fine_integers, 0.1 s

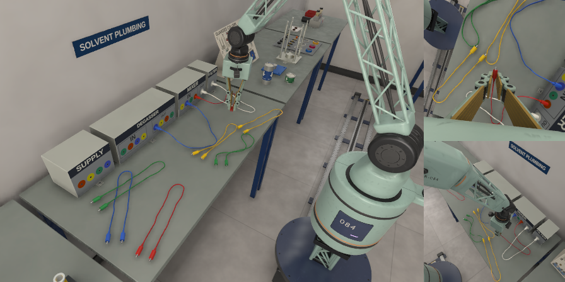R -85 -666 915, 0 0 -100, 30 -95 0, 12. Camera 959 -192 1651, -67 -37 -65, -52 85 5
-8451,-66553,91457,31013,4811,-61,1208

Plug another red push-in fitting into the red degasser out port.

-5030,-68955,91757,31381,587,70,43
